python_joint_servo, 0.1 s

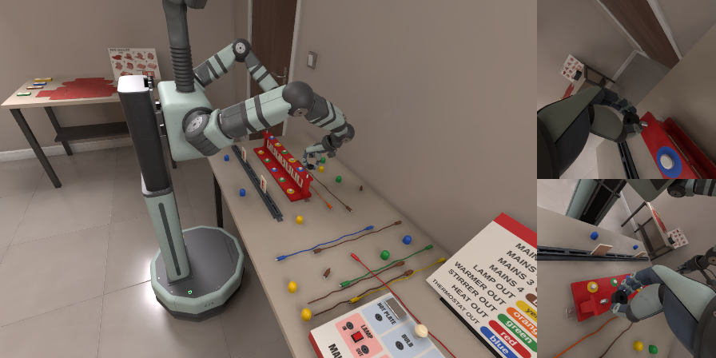R joints 128 29 21 83 12 -70 -135, 482 -222 169, 0 0 -100, -53 85 0, 19, tips 13 20 104, 20 52 105, 5 53 106, -8 36 47. L joints 129 -3 30 97 70 -30 75, 484 215 155, 1 1 -100, 2 -100 -1, 18, tips 13 -21 104, 21 -50 105, 6 -54 105, -9 -36 47. Torso joints 689. Base. Camera -46 -906 714, 36 72 -60, 91 -40 7
right.servo_j([2.233, 0.498, 0.372, 1.453, 0.213, -1.222, -2.351])
right.gripper.move(0.019)
right.move_thumb(0.013, 0.020, 0.104)
right.move_index(0.020, 0.052, 0.105)
right.move_middle(0.005, 0.053, 0.106)
right.move_ring(-0.008, 0.036, 0.047)
left.servo_j([2.254, -0.045, 0.526, 1.692, 1.213, -0.517, 1.307])
left.gripper.move(0.018)
left.move_thumb(0.013, -0.021, 0.104)
left.move_index(0.021, -0.050, 0.105)
left.move_middle(0.006, -0.054, 0.105)
left.move_ring(-0.009, -0.036, 0.047)
torso.move(0.689)
base.move(0.000, 0.000, 0.000)

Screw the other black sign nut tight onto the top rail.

right.servo_j([2.206, 0.464, 0.350, 1.427, 0.189, -1.251, -2.405])
right.gripper.move(0.005)
right.move_thumb(0.013, 0.039, 0.099)
right.move_index(0.019, 0.044, 0.103)
right.move_middle(0.005, 0.042, 0.101)
left.servo_j([2.168, -0.158, 0.364, 1.421, 1.231, -0.929, 1.496])
left.gripper.move(0.003)
left.move_thumb(0.016, -0.039, 0.099)
left.move_index(0.019, -0.042, 0.102)
left.move_middle(0.005, -0.044, 0.101)
